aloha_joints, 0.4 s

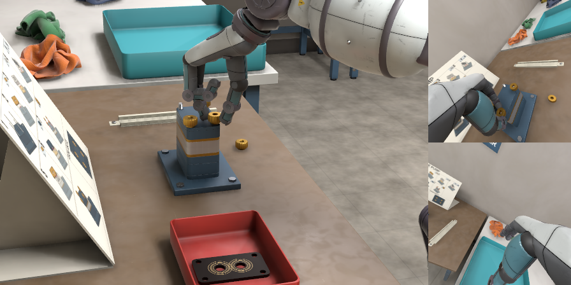R joints 29 106 -4 127 84 -58 42, 545 -429 445, 0 0 -100, 100 0 0, 119, tips 21 -14 152, 30 130 154, 6 130 155. L joints 61 53 -54 110 55 -60 17, 681 200 135, 0 1 -100, -85 53 0, 8, tips 22 -37 153, 24 -77 154, 9 -54 90. Torso joints 525. Camera 837 1342 585, -12 -91 -40, -99 13 1
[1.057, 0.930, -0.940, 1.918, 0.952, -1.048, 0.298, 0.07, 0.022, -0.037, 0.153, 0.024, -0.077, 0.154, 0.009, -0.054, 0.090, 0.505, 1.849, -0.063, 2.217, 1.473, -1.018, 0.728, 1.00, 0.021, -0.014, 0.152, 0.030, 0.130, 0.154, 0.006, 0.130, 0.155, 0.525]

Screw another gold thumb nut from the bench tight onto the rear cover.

[1.203, 0.927, -1.062, 1.745, 1.489, -1.016, -0.509, 0.00, 0.023, -0.052, 0.149, 0.026, -0.063, 0.150, 0.009, -0.054, 0.084, 0.509, 1.850, -0.063, 2.217, 1.475, -1.018, 0.727, 1.00, 0.021, -0.014, 0.152, 0.030, 0.130, 0.154, 0.006, 0.130, 0.155, 0.524]
